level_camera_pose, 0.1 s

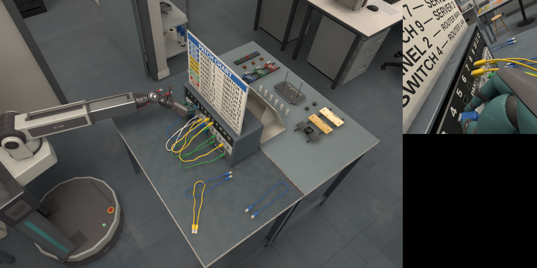R -31 1187 1063, 75 42 51, 50 13 -85, 0, tips 11 41 120, 16 62 122, 7 32 70, -8 29 64, -17 31 56. Base. Camera 1400, 0 80 59, 100 0 0
R492797516575542551550513415000t500500500i500500500m500500500r500500500l500500500 B500500500

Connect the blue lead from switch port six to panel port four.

R493797517575541551551513415000t512539473i511454473r500500499l500500501
